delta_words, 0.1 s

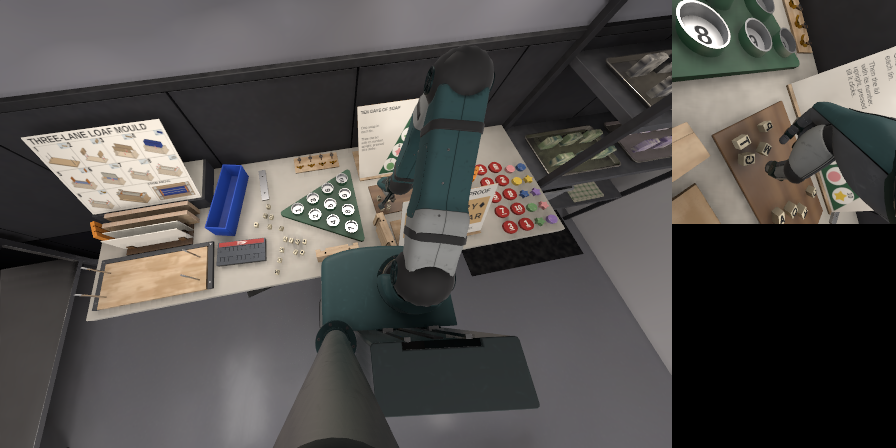R 225 834 464, 39 92 -6, -43 25 87, 20, tips 15 22 124, 15 71 126, 6 43 74. Base. Head -3 68. Camera 893, 0 93 37, 100 0 0

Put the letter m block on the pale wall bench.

R down 3 close 1t500500500i500499499m500500500 B500500500
